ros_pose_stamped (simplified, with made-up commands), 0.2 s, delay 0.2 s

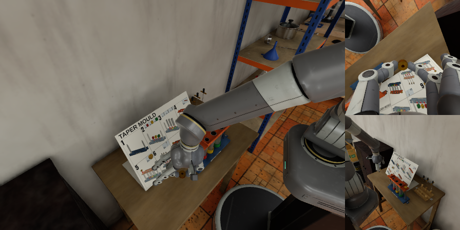R 494 222 179, 7 4 -100, 86 51 9, 21, tips 0 -23 176, 30 103 173, 0 22 178, -30 105 171. Base. Camera 380 552 822, 30 -65 -69, -91 -41 -1
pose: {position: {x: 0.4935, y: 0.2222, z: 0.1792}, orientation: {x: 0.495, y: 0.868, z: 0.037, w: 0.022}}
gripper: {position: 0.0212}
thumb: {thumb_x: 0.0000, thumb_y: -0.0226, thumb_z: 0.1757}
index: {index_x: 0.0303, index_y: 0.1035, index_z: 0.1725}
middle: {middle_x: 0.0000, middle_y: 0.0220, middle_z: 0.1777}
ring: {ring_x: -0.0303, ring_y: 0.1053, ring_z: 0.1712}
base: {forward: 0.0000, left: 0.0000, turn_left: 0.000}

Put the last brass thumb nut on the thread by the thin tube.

pose: {position: {x: 0.4875, y: 0.1394, z: 0.2214}, orientation: {x: 0.210, y: 0.977, z: 0.038, w: 0.007}}
gripper: {position: 0.0065}
thumb: {thumb_x: 0.0000, thumb_y: -0.0161, thumb_z: 0.1738}
index: {index_x: 0.0303, index_y: 0.0983, index_z: 0.1750}
middle: {middle_x: 0.0000, middle_y: 0.0129, middle_z: 0.1744}
ring: {ring_x: -0.0303, ring_y: 0.0973, ring_z: 0.1755}
base: {forward: -0.0002, left: 0.0000, turn_left: 0.000}
